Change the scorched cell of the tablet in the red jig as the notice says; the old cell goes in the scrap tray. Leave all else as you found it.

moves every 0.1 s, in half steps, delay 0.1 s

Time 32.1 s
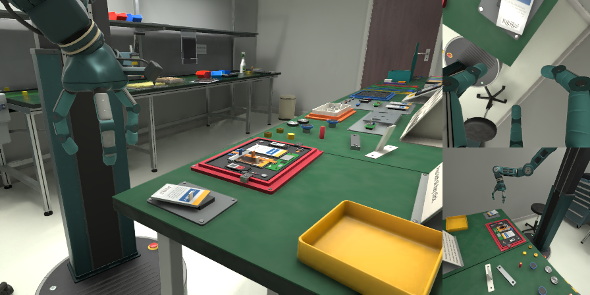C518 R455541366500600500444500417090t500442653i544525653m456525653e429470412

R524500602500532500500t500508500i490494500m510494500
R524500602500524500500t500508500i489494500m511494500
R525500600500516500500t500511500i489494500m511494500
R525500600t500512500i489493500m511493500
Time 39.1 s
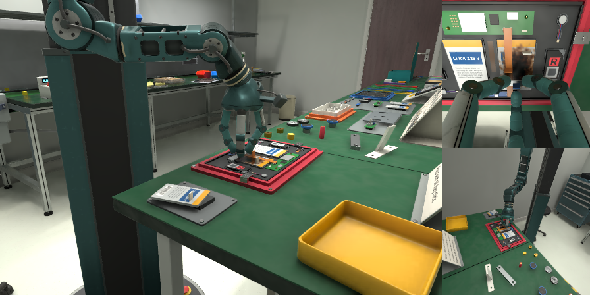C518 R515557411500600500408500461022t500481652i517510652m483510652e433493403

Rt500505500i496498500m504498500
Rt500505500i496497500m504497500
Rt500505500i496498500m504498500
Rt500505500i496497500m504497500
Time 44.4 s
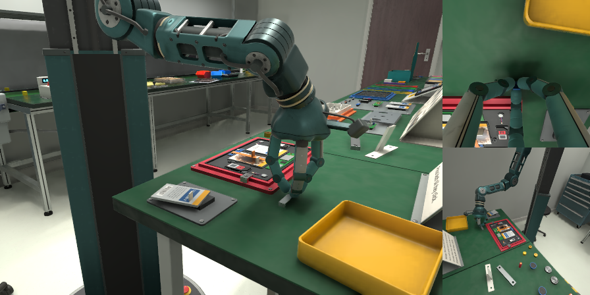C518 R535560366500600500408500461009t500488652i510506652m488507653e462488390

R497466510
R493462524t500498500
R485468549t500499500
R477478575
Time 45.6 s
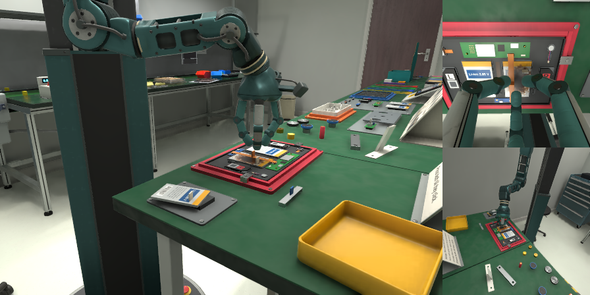C518 R523551407500600499408500461022t500481652i517510652m483510653e441493403

R495504513
hold
hold
hold
hold
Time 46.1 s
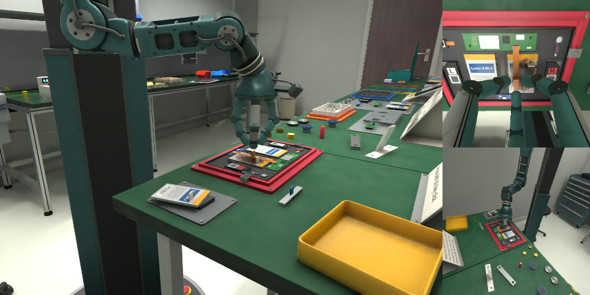C518 R522552409500600500408500461022t500481652i517510652m483510653e440493403

R503506499
R503514499
R500520500
R500524500
R500522500
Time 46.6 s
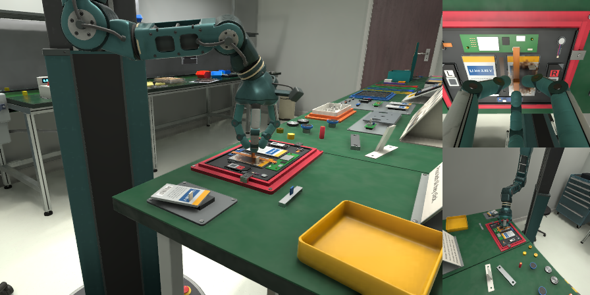C518 R522555409500600500408500461022t500481652i517510652m483510653e440493403

R500514500
hold
hold
hold
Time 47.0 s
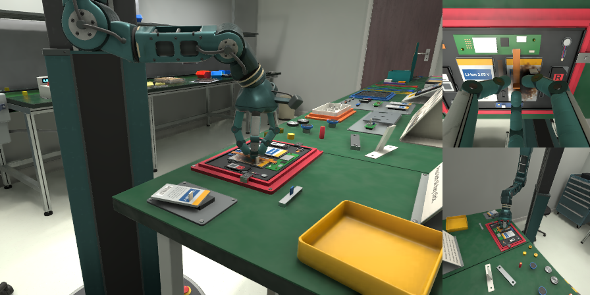C518 R522558409500600500408500461022t500481652i517510652m483510653e440493403

Rt500504500i496498500m505497499
R497502501
Rt500504500i496498500
Rt500504500i496498500m504498500
Rt500504500i496498500m504498500
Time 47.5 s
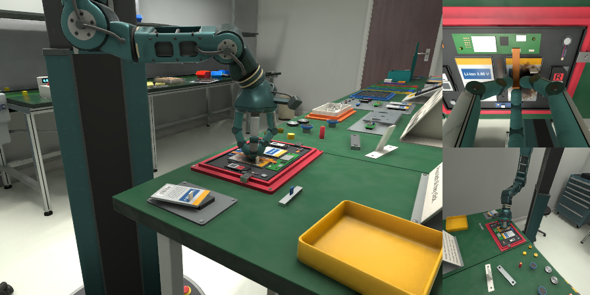C518 R522558409500600500408500461013t500485652i513508652m488507652e440493403

Rt500504500i496498500m504498500
Rt500499500i495497500m504498500
Rt500499500i500500499m504498500
R500500500i500500499m504498500
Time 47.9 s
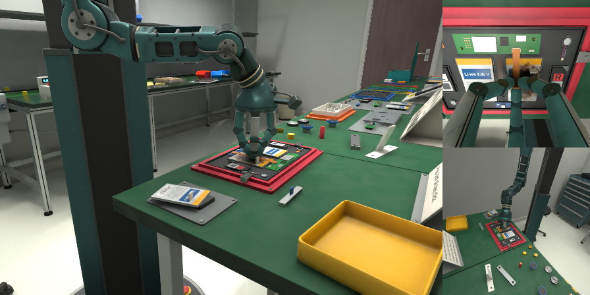C518 R522558409500600500408500461007t500487653i510506653m492505653e440493403

Rt500507497i490494494m508495495
Rt500518491i477487485m520489485
Rt500522488i472484480m525486479
Rt500523485i470483476m528484475
Rt500522486i471484477
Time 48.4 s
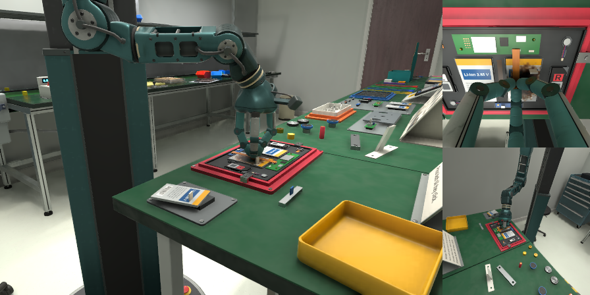C518 R522558409500600500408500461001t500490652i508505652m493504652e440493403

hold
Rt500523484i469483473m532482470
Rt500526482i466481469m535480466
Rt500529479i463480464m537479461
R500494500t500528479i463480464
R500490500i464480464m537479462
R499486502i464481465
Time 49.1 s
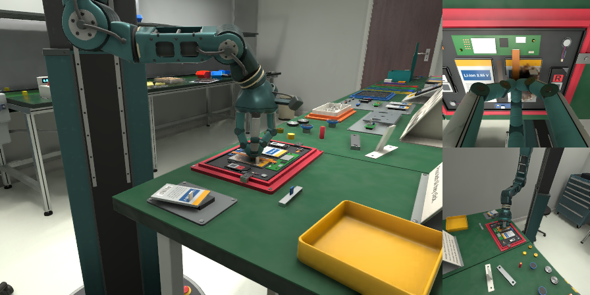C518 R522558409500600500408500461000t500492650i506504651m493504652e440493403

R500488500t500524483i467482469m535480465
R500488500t500520487i472484476m530483474
R500484500t500519488i473485478m529484476
R500480500
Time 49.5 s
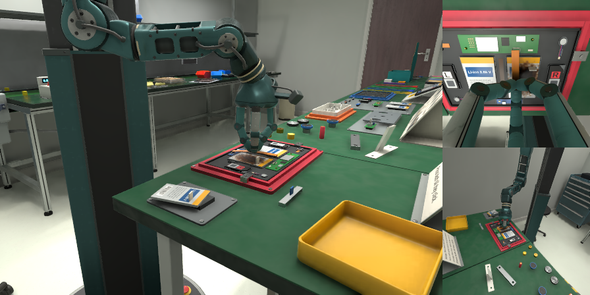C518 R522555409500600500408500461000t500492650i506504651m492504652e440493403

R500484500
hold
hold
hold
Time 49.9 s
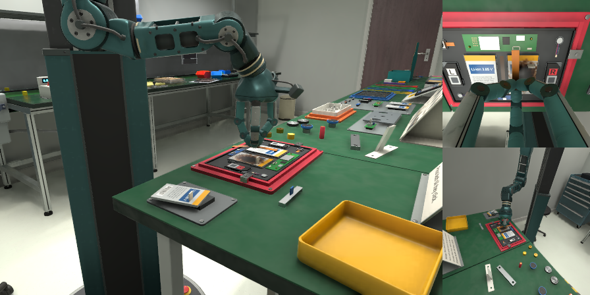C518 R522552409500600500408500461000t500492650i506504651m492504652e440493403

hold
R507494492t500514491i479488484m523487482
R516488481t500511494i483490489m519489487
R533488464t500508496i487492492m515491490
R548492445t500506497i489494493m513492492
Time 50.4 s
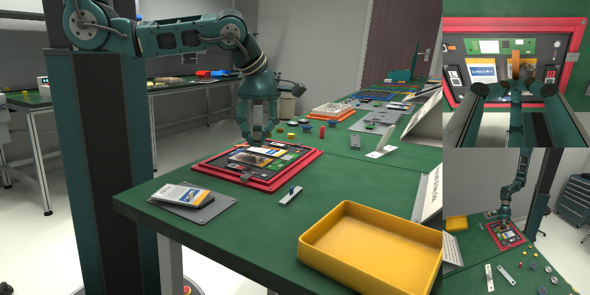C518 R524551407500600500408500461000t500492651i507504651m492505652e442493403

R562496430t500506497i490494494m511494493
R569498422t500505497i492495495m509494494
R572500419i492495495m508495495
R572504419
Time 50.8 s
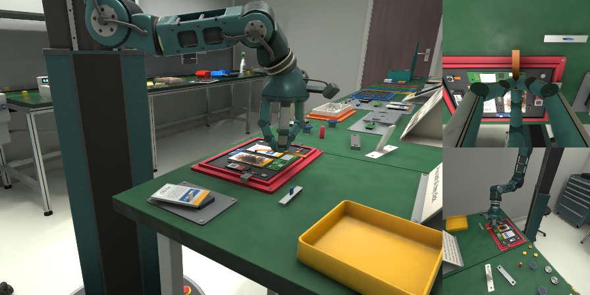C518 R536550393500600500408500461002t500490651i507504652m492505653e455491399

R567518425t500504498i493495496m507495496
R556532435t500505498m508495496
R536544458t500505497i492495495m509495495
R518546481t500506497i492494495
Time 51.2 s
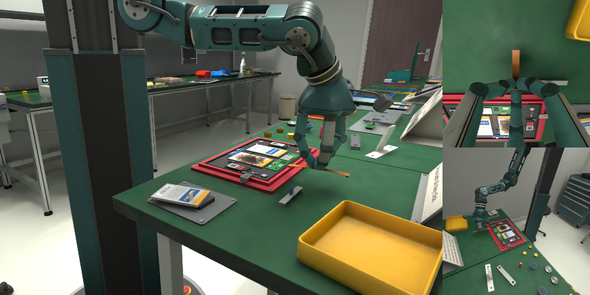C518 R551554377500600500408500461003t500490651i508504652m492505653e473484391

R506536494
R498520499i492494495m508495495
R497510501t500504498i494495496m507495496
Rt500503499i495496497m505496497
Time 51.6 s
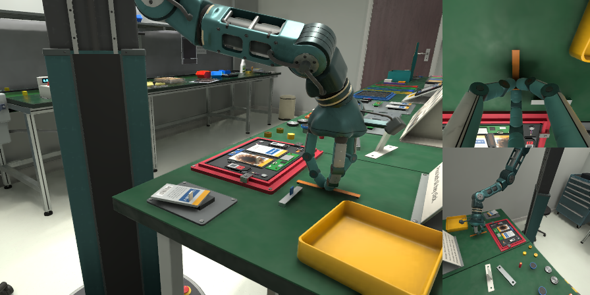C518 R553562374500600500408500461002t500490651i508504652m492505653e479480388

Ri495496497m505496497
Ri495496497m505496497
Ri496497498m504497498
Rt500501499i499499499m501499499
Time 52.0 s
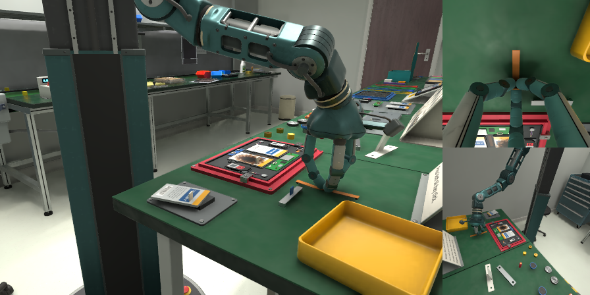C518 R553562374500600500408500461003t500490652i508505652m491505653e479481388

Rt500499500i501500500m499500500
R500502500t500498500i501501500m499501500
Rt500498500i501501500m499501500
R500500500t500497500i502501500m498501500
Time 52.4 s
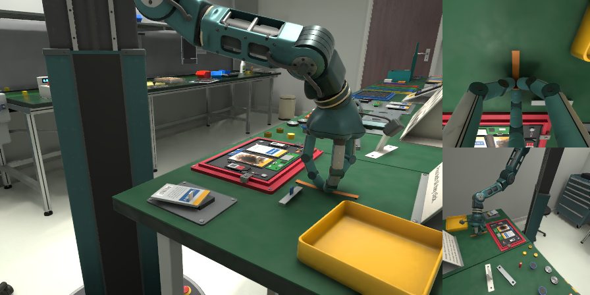C518 R553562374500600500408500461006t500488652i509505652m490506653e479480388

R500498500t500494500i506503500m494504500
R500486500i507504500m493504499
R497474501500498500500t500496500
R487460511500490500500t500498501m497501500
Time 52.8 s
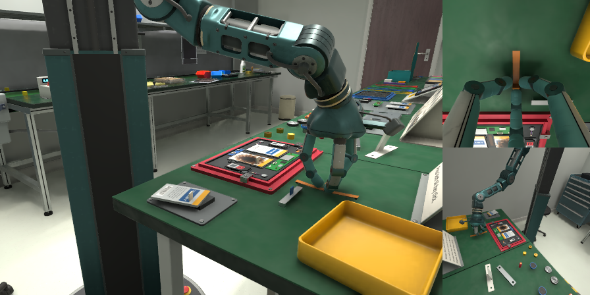C518 R553561374500600500408500461016t500483652i513508652m486508653e478481388

R475452523500478500500
R452462544500470500500
R432476562502464501500
R421490572502462501500
